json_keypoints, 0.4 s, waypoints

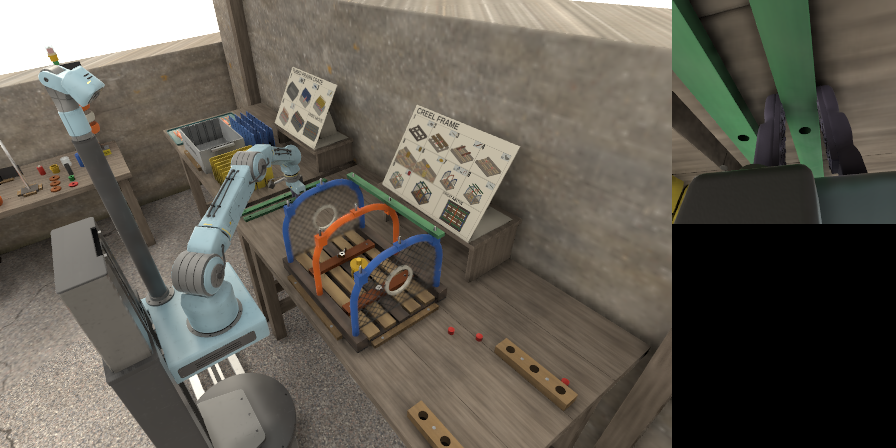R 576 461 15, -1 0 -100, 1 -100 0, 23. Base. Camera -8 -918 950, 39 70 -60, 84 -54 -8
{"arm": {"points": [577.4, 460.8, 134.7, 576.3, 482.6, 14.8, 576.6, 439.9, 14.6]}, "base": [0.0, 0.0, 0.000]}

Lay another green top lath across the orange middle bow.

{"arm": {"points": [569.6, 409.7, 263.6, 567.0, 420.2, 143.6, 571.0, 400.6, 143.5]}}
